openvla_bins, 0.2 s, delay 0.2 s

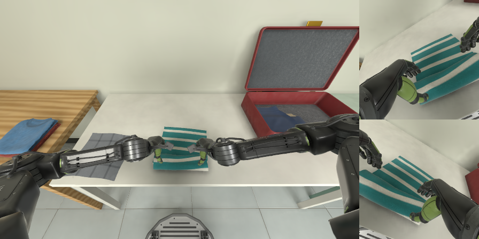R 90 167 593, -20 71 67, 1 -68 73, 61, tips 15 9 125, 21 85 126, 4 85 126, -13 86 121, -27 88 109. L -83 159 599, 20 72 67, -1 68 -73, 62, tips 15 -8 124, 21 -85 125, 4 -86 126, -12 -86 122, -28 -88 109. Base. Head 0 46. Camera 625, 0 -69 -72

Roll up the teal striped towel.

128 132 128 135 128 128 200 128 126 128 128 130 128 128 130 128 128 130 128 128 128 128 128 132 128 135 128 128 201 128 130 128 128 126 128 128 126 128 128 125 128 128 127 128 128 128 128 128 128
